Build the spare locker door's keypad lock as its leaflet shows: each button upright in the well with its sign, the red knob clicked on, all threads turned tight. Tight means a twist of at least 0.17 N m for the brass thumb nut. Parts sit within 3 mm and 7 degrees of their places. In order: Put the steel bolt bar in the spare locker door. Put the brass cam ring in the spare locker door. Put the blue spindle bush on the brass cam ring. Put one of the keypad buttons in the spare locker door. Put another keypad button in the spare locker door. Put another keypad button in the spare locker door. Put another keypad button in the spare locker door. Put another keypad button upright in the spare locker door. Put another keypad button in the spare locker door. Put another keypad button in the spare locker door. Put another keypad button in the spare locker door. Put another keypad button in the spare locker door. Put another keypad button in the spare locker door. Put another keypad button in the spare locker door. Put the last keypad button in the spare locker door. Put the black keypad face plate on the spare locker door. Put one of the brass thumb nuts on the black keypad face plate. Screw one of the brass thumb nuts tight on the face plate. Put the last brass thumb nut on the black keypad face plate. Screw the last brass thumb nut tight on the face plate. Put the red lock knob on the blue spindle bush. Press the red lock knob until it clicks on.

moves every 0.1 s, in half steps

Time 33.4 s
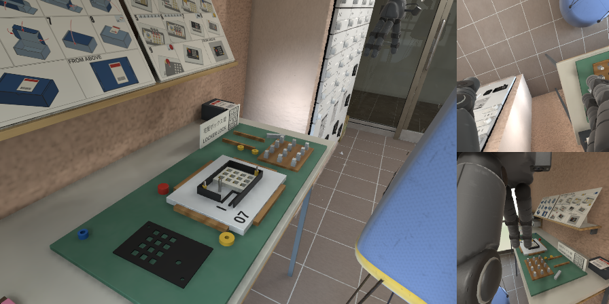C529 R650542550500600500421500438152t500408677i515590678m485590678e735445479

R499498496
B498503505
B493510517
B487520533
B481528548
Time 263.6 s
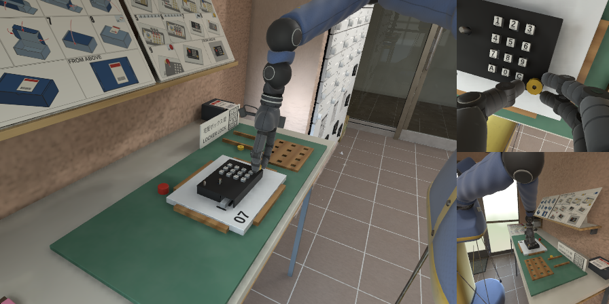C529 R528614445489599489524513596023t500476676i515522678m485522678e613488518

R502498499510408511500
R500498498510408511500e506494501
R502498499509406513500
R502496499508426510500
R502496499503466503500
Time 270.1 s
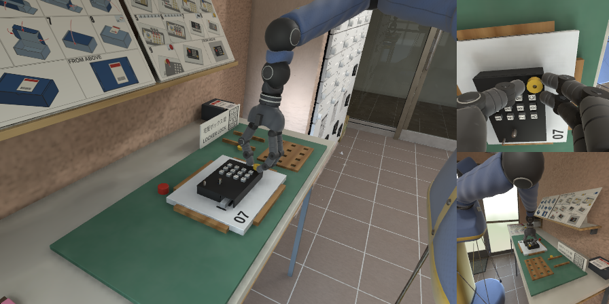C529 R527614446490599488584502445023t500476676i515522678m485522678e614493519

R501498496509408513500
R501498496509408513500e504494499
R501498494510408511500
R501496494512408511500
R501496496511408513500e502496499
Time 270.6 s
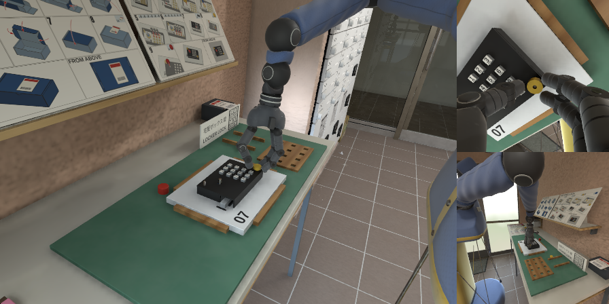C529 R527614445489599489594513530023t500476676i515522678m485522678e613491518

R501496496509408513500
R503498497510408511500e506494501
R503500497510408511500
R501498496510408511500e506494501
R503498497510408511500m500501500
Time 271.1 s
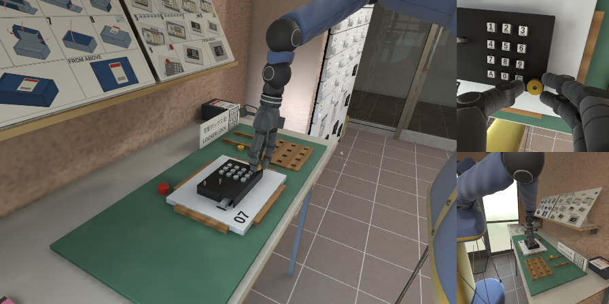C529 R527614445489599488536515592023t500476676i515522678m485522678e613488518

R503496497510406511500e506494501
R502496499509406513500
R502498499509408513500e506494499
R502500499510410511500
R500496498508438508500
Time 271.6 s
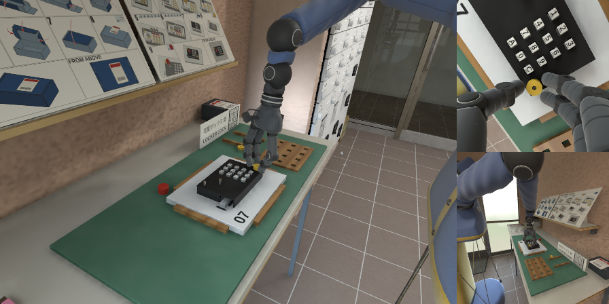C529 R528614445489599488453505588024t500476676i515522678m485522678e613486518

R500496498503476503500
hold
R501498496500500500500
R501498496t500502500i500498500m500498500
R500498498500504500500t500504500i500496500m500495500
R500496498500508500500i500495500
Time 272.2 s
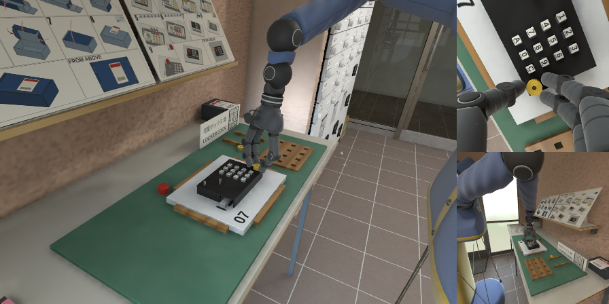C529 R528614445489599488449505586020t500478676i515521678m485521678e613486518

R503496497500506500500t500504500i500495500m500495500
R501498496500506498500t500501500i500500499m500500499
R499498498497532495500t500503499i500498499m500498499
R499498498492568492500t500506498i500496499m500496499e508508502
R500498498490588489500t500507498i500495499m500494499
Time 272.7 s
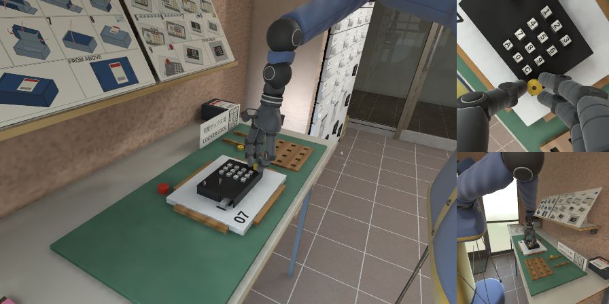C529 R528614445489599488475509597014t500481676i515517677m485518677e613487518

R500496498490592489500t500507498
R499498496490592489500i500496499e504510501
R499498496490592489500t500507498m500494498
R499498498491592487500i500495499
R499498498491594487500e503510503
